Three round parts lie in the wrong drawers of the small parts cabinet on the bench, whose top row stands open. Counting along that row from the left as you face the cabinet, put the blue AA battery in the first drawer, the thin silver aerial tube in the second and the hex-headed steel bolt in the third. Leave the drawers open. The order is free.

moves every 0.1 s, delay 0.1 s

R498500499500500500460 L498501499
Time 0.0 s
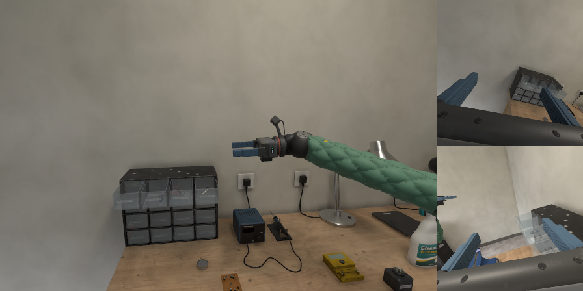C510 R513538422400507505505499600110e653565334 L367528321495507600599489505110e343635210

R496501500499501499460
R494501502499502498460
R488503504497505495460
R482506506495508493460 L498501500
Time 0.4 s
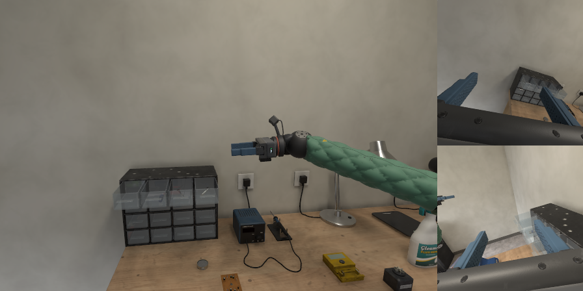C510 R512538423401509507507500600072e653564334 L367528320495507600599489505110e342635210

R477509507493510490460e494467505
R475509508492511489478e491465508
R474509509492511489500e489467511
R476509509493511489500e487468512
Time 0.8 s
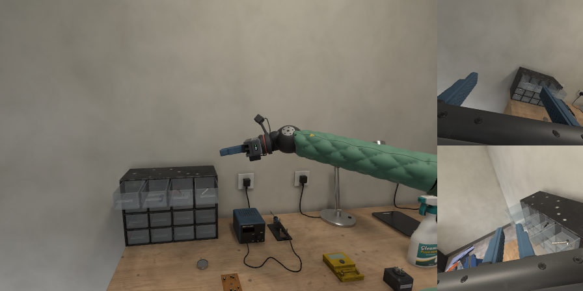C510 R502542426405524520522509597021e650549336 L367528321495507600599489505110e343635210

R477509508493511490500e485466511
R478508507493510490500e484466511
R478507507493510490500e481467513
R478507507493510490500e480469514
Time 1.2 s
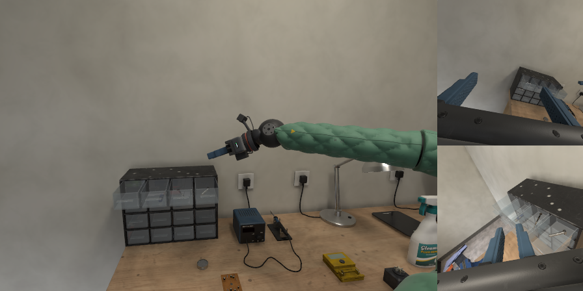C510 R493546430414541530538514591021e643532341 L367528321495507600599489505110e343635210

R478508506493511490500e478472515
R478509507492511490500e475475518
R476509507492512489500e473480523
R476509507492512489500e473489527
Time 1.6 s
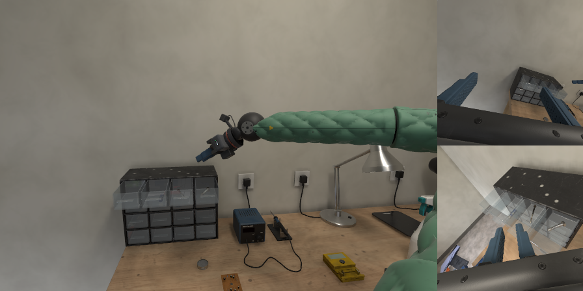C510 R485550433426557537554517582021e633517347 L367528321495507600599489505110e343635210

R475509507492512489500e471497532
R478509506492511490500e473504531
R480508506493510490500e474503528
R482506504494509491500e473494521
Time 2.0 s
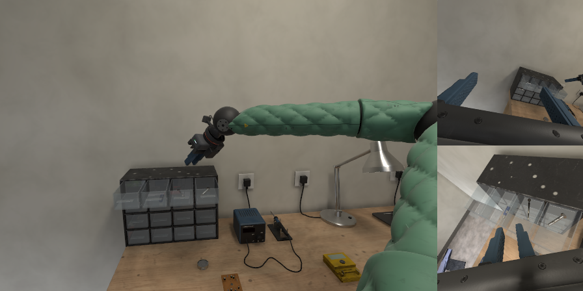C510 R475554437443572540570516569021e620512359 L368528321495507600599489505110e343635210

R483505503494509492500e471483515
R482505503494509492500e469482514
R482506504494509491500e467485515
R481507504493510490500e461480513
